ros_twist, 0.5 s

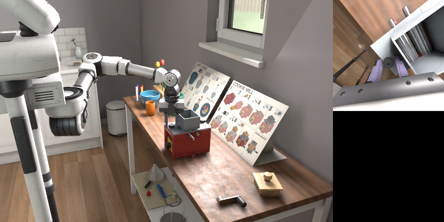R 686 108 147, -1 0 -100, 91 -40 -1, 35. Base. Camera 221 -988 716, 34 86 -39, 93 -38 -1

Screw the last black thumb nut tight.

twist: {linear: {x: 0.000, y: 0.000, z: 0.000}, angular: {x: 0.00, y: 0.00, z: 0.00}}
gripper: {position: 0.000}
cmd_vel: {linear: {x: 0.000, y: 0.000}, angular: {z: 0.000}}
